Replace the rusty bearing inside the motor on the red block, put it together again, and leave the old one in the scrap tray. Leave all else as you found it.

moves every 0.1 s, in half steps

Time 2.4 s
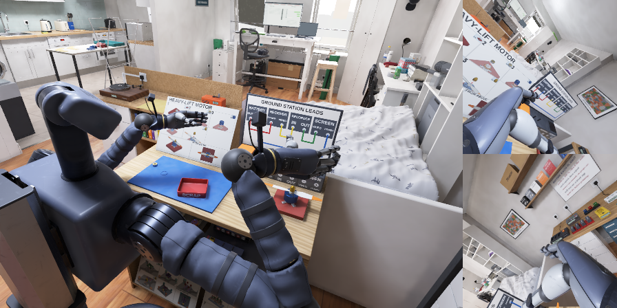C530 R555570386549509587587501451096t515488623i521606624m504606625r487607622l472604602e539625312 L473601491596503473474493404096t515512623i521394624m504394625r487393622l472396602e366658473

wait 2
Ri501500500r500489501l500498501
Ri502500500m501500500r500458494l502476507
Rm502500500r502436467l506446496
Rm502500500r503449447l507439468
Ri501500500r502476456l504462454
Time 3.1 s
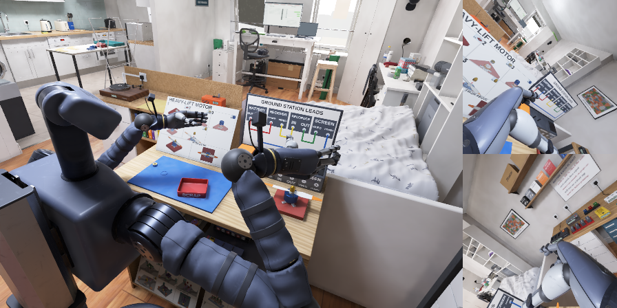C530 R555570386549509587587501451096t515488623i523606624m506606625r489543591l477551598e539625312 L473601491596503473474493404096t515512623i521394624m504394625r487393622l472396602e366658473

Rl502488463
Rl500500483
Rr500501495l501500494
Rr500500498 Lm500502500
Rr500500498 Li498500500m500519499r500511501l500502501
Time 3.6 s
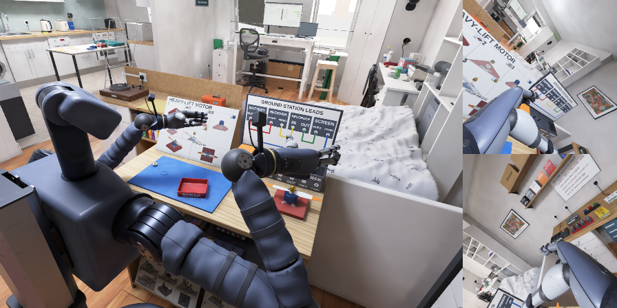C530 R555570386549509587587501451096t515488623i524605624m506606625r490540568l479539560e539625312 L473601491596503473474493404096t515512623i521394624m504394625r487393622l472396602e366658473

Rr500500499 Li496500500m500544485r500542494l502524507
Li495500500m502555462r502564467l506554496
Lm502542456r503552448l507561468
Rr500500499 Li498500500m502518468l504538454
Ll502512463
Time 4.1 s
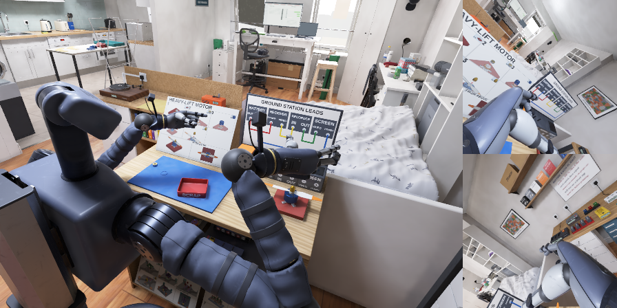C530 R555570386549509587587501451096t515488623i524605624m506606625r490540567l479539559e539625312 L473601491596503473474493404071t515512623i516396624m506456582r490461575l478461577e366658473

Lm500501494l500500483
Lm500500496r500499495
R500496500 L500496500l500500498
R500488500e500488500 L500488500e500488500
R500476500e500476500 L500476500e500474498
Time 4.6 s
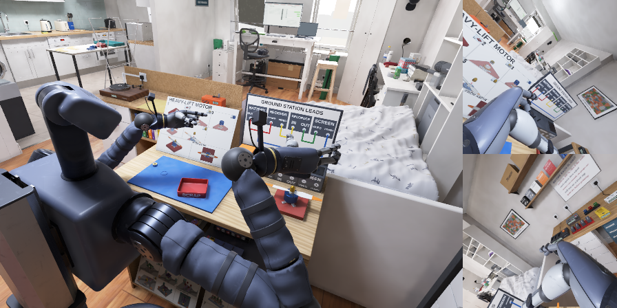C530 R555569386549509587587502451096t515488623i524605624m506606625r490540566l479539559e539623312 L473600491596503473474493404072t515512623i516395624m506456575r490460567l478461560e366657473

R498464500e500466500 L498464500e498464498
R498454500e500456500 L498456500e500456500
R500446500e502444498 L500446500e504450504
R500450500e500448498 L500448500e504452504
R500454500e500452498 L500454500e502456502
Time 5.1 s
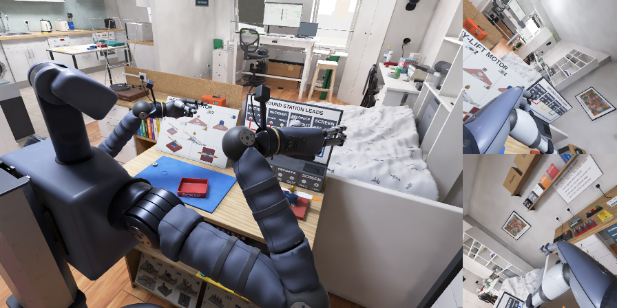C530 R555556386549509587587502451096t515488623i524605624m506606625r490540566l479539559e539610312 L473587491596503473474493404072t515512623i516395624m506456575r490460566l478461560e367644473

R500458500e500460500 L500460500e500460500
R498460498e500462500 L500460500e500460500
R498460500e500460500 L500460500e500460500
R500458500e500458500 L500458500e500460500
R500458500e500460500 L500460500e500460500
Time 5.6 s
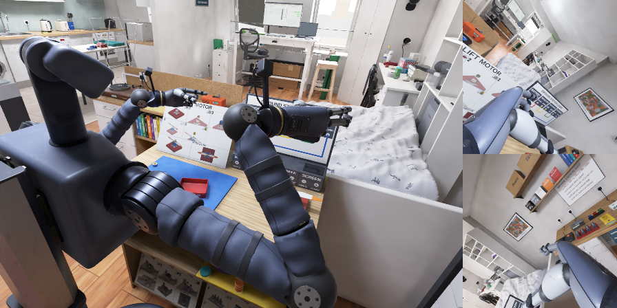C530 R555544386549509587587501451096t515488623i524605624m506606625r490540566l479539559e539599312 L473576491596503473474493404072t515512623i516395624m506456575r490460566l478461560e367633473

R500460500e500462500 L500460500e500460500
R500462500e500464500 L500462500e498462500
R500462500e500462500 L498462500e500462500
R498462500e500462500 L498462500e500462500
R498462500e500464500 L500462498e500462498
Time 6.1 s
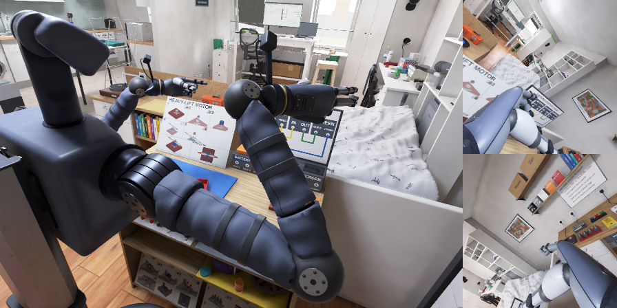C530 R555534386549509587587501451096t515488623i524605624m506606625r490540566l479539559e539588312 L473565491596503473474493404072t515512623i516395624m506456575r490460566l478461560e367622473

R500464500e500466502 L500464498e498462498
R500470500e500472502 L500470500e496466496
R500480500e498482502 L500480500e496476496
hold
R500498500 L500498500
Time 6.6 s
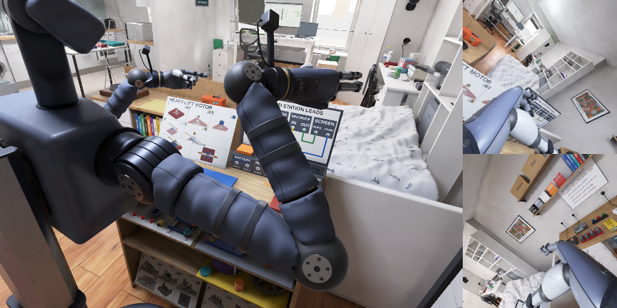C530 R555527386549509587587501451096t515488623i524605624m506606625r490540566l479539559e539582312 L473558491596503473474493404072t515512623i516395624m506456575r490460566l478461560e366615472

hold
hold
hold
B500500499
B500500493
B500500481
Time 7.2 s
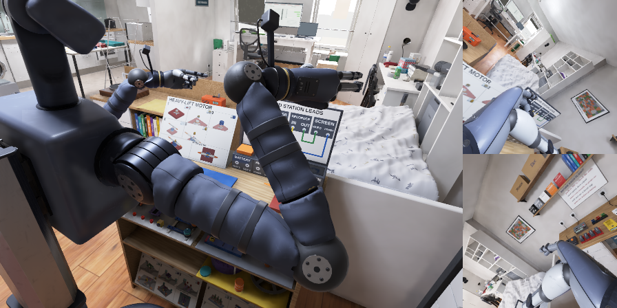C530 R555527385550509586587501450096t515488623i524605624m506606625r490540566l479539559e538582311 L474558491596502473473493404072t515512623i516395624m506456575r490460566l478461560e367615473

B500500467
R502500494 B500500454
L504498496 B500500443
B500500435
B500500430
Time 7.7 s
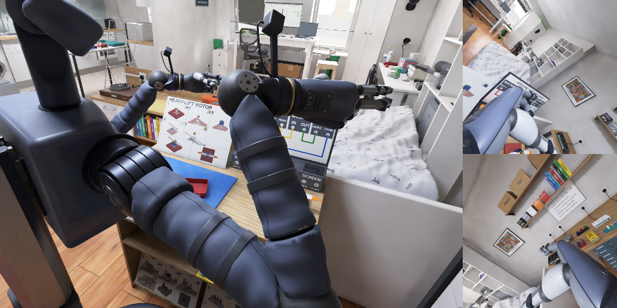C530 R557527358565509576576502435096t515488623i524605624m506606625r490540566l479539559e527582288 L497558476590503456456493411072t515512623i516395624m506456575r490460566l478461560e388615479

B500500427
B500500427
R498500498 L500500498 B500500429
B500500434
L498500500 B500500441
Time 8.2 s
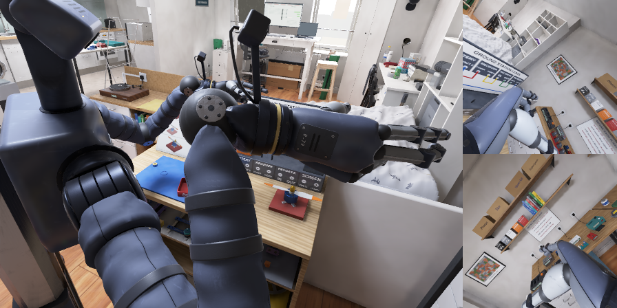C530 R550527317583509556556502417096t515488623i524605624m506606625r490540566l479539559e503582259 L525558448574503433433493426072t515512623i516395624m506456575r490460566l478461560e421615479

R500498502 B500500451
L498500504 B500500462
R500498504 B500500475
L498500504 B500500489
R500500506 L498500506
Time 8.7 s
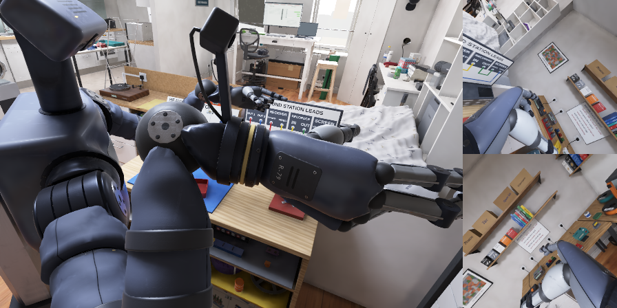C530 R544527300589509545545502411096t515488623i524605624m506606625r490540566l479539559e489582248 L535558432565503424425493435072t515512623i516395624m506456575r490460566l478461560e435615477

hold
hold
hold
hold
hold
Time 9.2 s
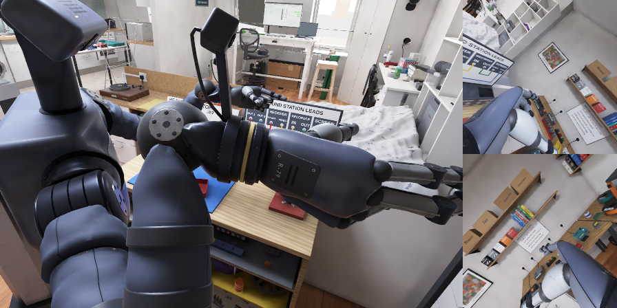C530 R544527300589509545545501411096t515488623i524605624m506606625r490540566l479539559e489582248 L534558433565503424425493435072t515512623i516395624m506456575r490460566l478461560e435615477

hold
Re510508506
hold
R504502502t500505501i500492501m500495500e514510511
R518516511500498502500t500512501i500485501m500488500e512516511
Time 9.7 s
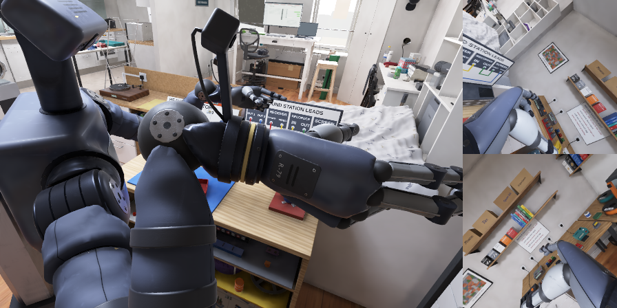C530 R544527301589509545545501411096t515489623i524603625m506605625r490540566l479539559e491583249 L534558433565503424425493435072t515512623i516395624m506456575r490460566l478461560e435615477

R533532519500494504500i500486501m500488500e502526506
R551550530498492506500t500513500i500495500m500488500
R560560537498492506500t500506500i500496500m500495500
R564566541498490506500t500505500m500495500e500534510
R566566543498490506500t500508500i500496500m500497500e502528508
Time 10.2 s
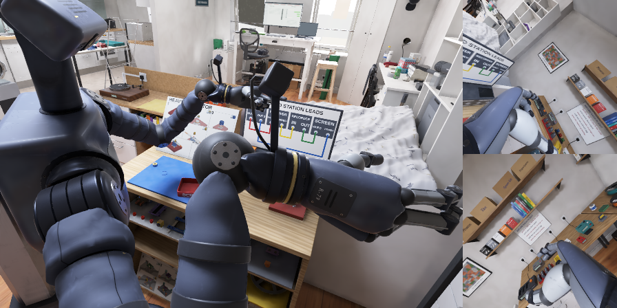C530 R558541309585514551551502414070t515504624i524589626m506590625r490540566l479539559e491590252 L534558433565503424425493435072t515512623i516395624m506456575r490460566l478461560e435615477

R562568545498490506500t501522499i499491500m500490499r500500497l500501498
R556570549496490506500t500499500i500500499m500499500r500501500l500500501
R548572554496488508500t500494500i500502500l500500501
R537574560498488508500r500500501
R527574563498488506500
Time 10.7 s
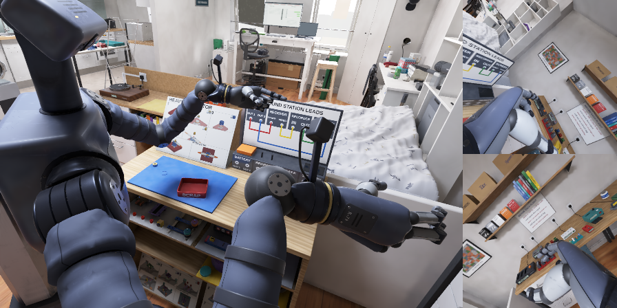C530 R572561324578521559559504420065t515507624i523588625m506588625r490540566l479539560e493593254 L534558433565503424425493435072t515512623i516395624m506456575r490460566l478461560e435615477

R517574569496488506500e523528529
R507574570494488508500e522536535
R499572572494488508500e520546543
R497572574496490506500e518550547
R497570574496490506500
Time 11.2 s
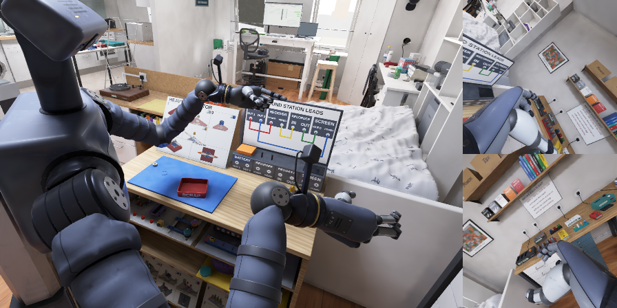C530 R574582344570529565567504426067t515506624i523588626m506588625r490540566l479539560e499604264 L534558433565503424425493435072t515512623i516395624m506456575r490460566l478461560e435615477

R499570576496488506500
R499570576494488506500
R499568576494490504500
R499566576494490504500e508538554
R501566578494490506500e510532552
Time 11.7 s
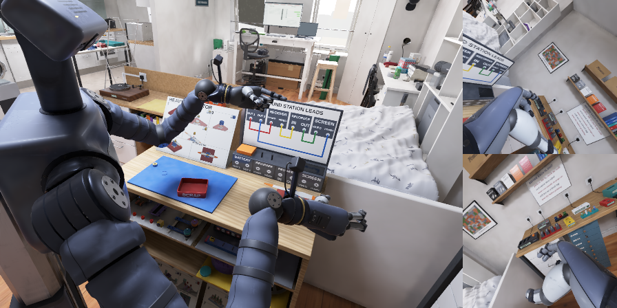C530 R574602365561536570574503433067t515506624i523588626m506588625r490540566l479539560e502617279 L534558433565503424425493435072t515512623i516395624m506456575r490460566l478461560e435615477

R500564580494490504500e507530556
R498564580494490504500e504532556
R496564580494490504500e502530556
R492564580494490504500e499526558
R490564580494490504500e497524558
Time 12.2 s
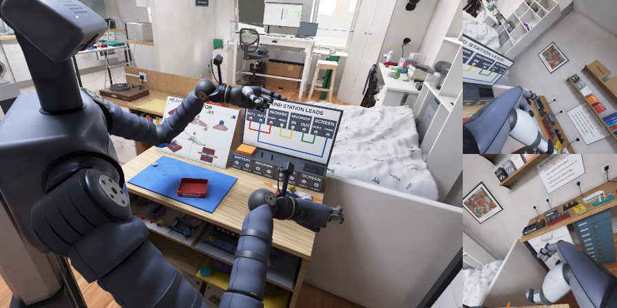C530 R573620388553542573580502440067t515506624i523588626m506588625r490540566l479539560e503625296 L534558433565503424425493435072t515512623i516395624m506456575r490460566l478461560e435615477

R488562580494490504500e497522560
R486562581494490504500e495520560
R484560581496490502500e493518562
R482560581494492502500e491516562
R480560581494492502500e491512566
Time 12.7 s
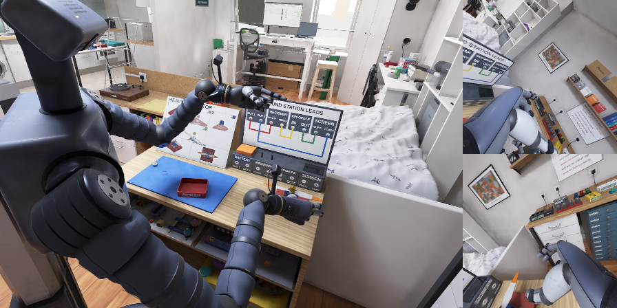C530 R569637410545548575585501448067t515506624i523588626m506588625r490540566l479539560e502631313 L534558433565503424425493435072t515512623i516395624m506456575r490460566l478461560e435615477

R480560581494492502500e491510566
R481558577494492502500e489506564
R481554571494492502500e497498558
R485542557496494502500e500494546
R490528538498496502500e498496534
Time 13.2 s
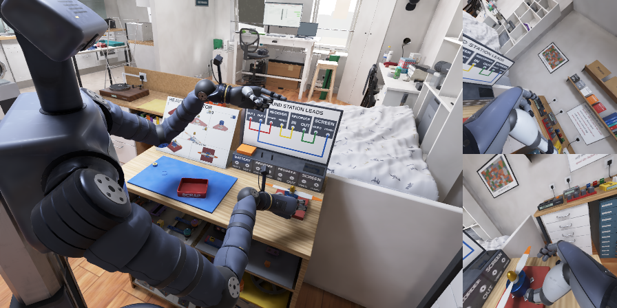C530 R564653431539552576589500454067t515506624i523588626m506588625r490540566l479539560e500631329 L534558433565503424425493435072t515512623i516395624m506456575r490460566l478461560e435615477

R495514518
R498502504
hold
hold
hold
R502502502
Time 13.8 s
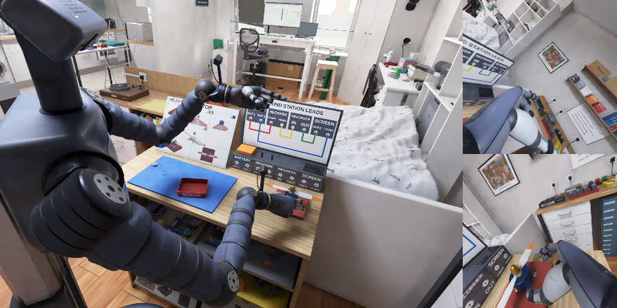C530 R563654433538553576589500455067t515506624i523588626m506588625r490540566l479539560e500631331 L534558433565503424425493435072t515512623i516395624m506456575r490460566l478461560e435615477

R505514512
R511524525
R514532535
R514532539
R514524537498500500500
